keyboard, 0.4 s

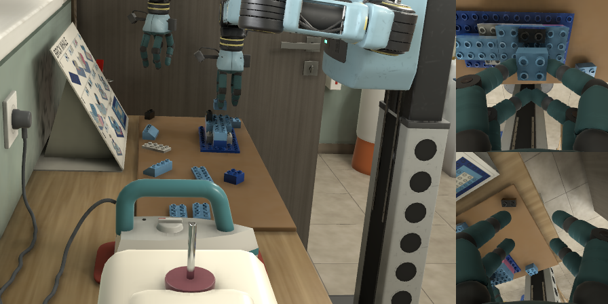R -177 346 1814, 0 100 0, 34 0 94, 44, tips 19 -30 131, 19 30 131, -19 30 131, -19 -30 131. L 24 401 1626, -1 100 -1, -8 1 100, 25, tips 19 20 130, 19 -21 131, -19 -6 126, -19 4 125. Base. Camera 506, 2 31 95, 100 -6 0

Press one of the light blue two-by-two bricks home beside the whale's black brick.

L> a1 f17 x15
